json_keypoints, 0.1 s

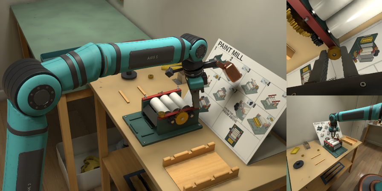R 722 266 112, 15 -2 -99, 15 99 0, 25. Camera 280 -737 844, 20 81 -55, 97 -23 1
{"arm": {"points": [703.9, 269.4, 230.4, 718.7, 244.4, 111.9, 725.4, 288.4, 111.8]}}

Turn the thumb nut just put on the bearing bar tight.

{"arm": {"points": [709.6, 281.2, 229.7, 715.4, 260.5, 111.2, 729.7, 274.5, 111.2]}}
